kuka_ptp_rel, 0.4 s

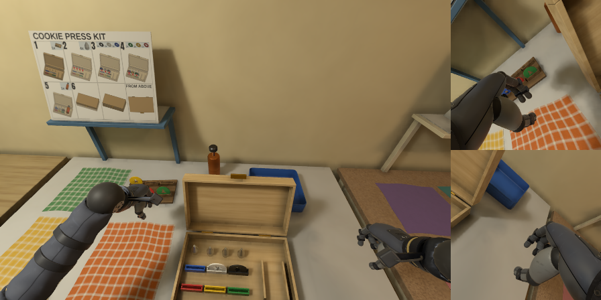R joints 43 97 -74 134 35 -41 64, 382 -371 152, -1 0 -100, 100 0 -1, 27, tips 15 18 124, 15 76 125, 6 44 75, -10 40 66, -22 39 59. L joints 15 38 -18 119 23 -86 32, 507 275 141, 0 5 -100, -100 -5 0, 27, tips 15 -26 125, 24 -68 125, 6 -68 125, -10 -40 66, -21 -39 60. Torso joints 765. Base. Head 1 38. Camera 137 2 689, 79 2 -62, 3 -100 0

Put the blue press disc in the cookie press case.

R: GRIP(26.6)
L: PTP_REL {A1 6.67, A2 0.97, A3 1.64, A4 -14.22, A5 5.50, A6 6.34, A7 -8.00}
L: GRIP(27.5)
